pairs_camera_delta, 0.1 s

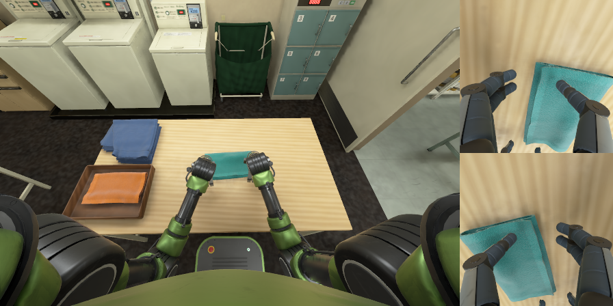R 109 99 844, 0 53 85, -7 85 -52, 64, tips 0 -41 145, 12 40 147, -12 40 147. L -108 118 832, 0 52 85, -17 -84 51, 64, tips 0 41 145, 12 -40 146, -12 -40 147. Base. Head 0 57. Camera 1619, 0 -53 -85

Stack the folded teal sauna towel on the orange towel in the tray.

R: position x=-3 y=-5 z=+2 rotation rx=+1.4 ry=+0.1 rz=-0.7 grip=+2 thumb thumb_x=+0 thumb_y=-1 thumb_z=+0 index index_x=+0 index_y=+1 index_z=+0 middle middle_x=+0 middle_y=+2 middle_z=+0 | L: position x=+1 y=-8 z=+5 rotation rx=+1.4 ry=-0.1 rz=+0.7 grip=+2 thumb thumb_x=+0 thumb_y=+1 thumb_z=+0 index index_x=+0 index_y=-1 index_z=+0 middle middle_x=+0 middle_y=-1 middle_z=+0 | base forward=+0 left=+0 turn_left=+0.0
